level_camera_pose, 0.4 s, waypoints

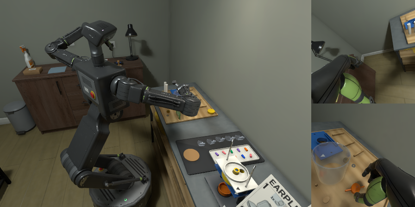R 210 736 1123, -13 97 21, 82 -1 57, 29, tips 15 16 125, 15 77 126, 7 44 75, -10 41 66, -21 39 60. L -428 431 1477, 0 100 0, -73 0 -68, 96, tips 15 12 123, 21 -106 124, 4 -106 125, -13 -107 122, -28 -104 102. Base. Camera 815, -1 55 84, 100 3 0
R553684531487597521582499557029t500500500i500500500m500500500r500500500l500500500 L393608619500600500427500432096t500500500i500500500m500500500r500500500l500500500 B500500500

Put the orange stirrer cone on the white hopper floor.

R553684531488598517580499560030i500501500
